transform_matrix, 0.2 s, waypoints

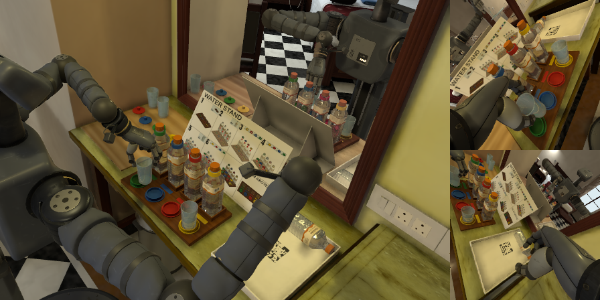R 442 -501 312, 0 0 -100, 82 57 0, 24, tips 15 20 124, 15 74 126, 6 44 74, -10 40 66, -22 39 60. L 402 -1 143, 0 1 -100, -81 59 1, 44, tips 15 -17 124, 24 -76 125, 6 -76 125, -10 -43 56, -22 -42 51. Base. Camera -126 -820 966, 59 53 -62, 71 -70 7
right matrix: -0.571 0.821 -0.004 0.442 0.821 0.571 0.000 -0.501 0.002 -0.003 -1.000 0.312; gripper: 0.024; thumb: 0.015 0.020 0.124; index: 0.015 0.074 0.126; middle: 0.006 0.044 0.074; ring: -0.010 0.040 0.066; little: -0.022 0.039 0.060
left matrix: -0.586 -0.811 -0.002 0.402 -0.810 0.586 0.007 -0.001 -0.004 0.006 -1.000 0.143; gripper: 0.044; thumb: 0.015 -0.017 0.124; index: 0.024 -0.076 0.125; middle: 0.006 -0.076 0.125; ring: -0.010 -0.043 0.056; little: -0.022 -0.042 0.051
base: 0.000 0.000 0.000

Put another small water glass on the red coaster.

right matrix: -0.571 0.821 -0.004 0.442 0.821 0.571 0.001 -0.501 0.003 -0.003 -1.000 0.312; index: 0.015 0.073 0.125; little: -0.021 0.039 0.060
left matrix: -0.607 -0.795 -0.002 0.403 -0.795 0.607 0.007 -0.053 -0.004 0.006 -1.000 0.133; gripper: 0.029; thumb: 0.016 -0.034 0.121; index: 0.023 -0.067 0.124; middle: 0.006 -0.067 0.123; little: -0.022 -0.042 0.050
